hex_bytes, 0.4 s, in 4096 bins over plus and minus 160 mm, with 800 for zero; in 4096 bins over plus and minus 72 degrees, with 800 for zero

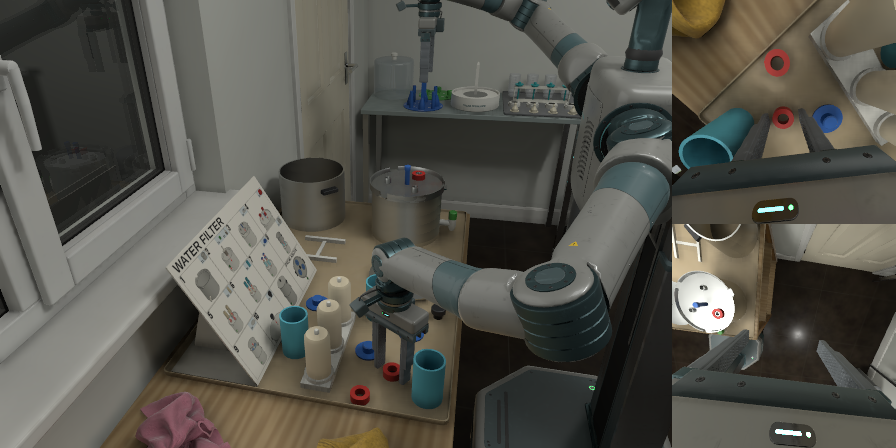R 268 386 1658, 0 100 0, 25 0 97, 128. L 91 771 795, 0 100 0, -70 0 71, 54. Base. Camera 790, -1 48 88, 100 3 0

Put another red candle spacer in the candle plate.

8008008008008008000007F57FE7FE800800800C86800800800
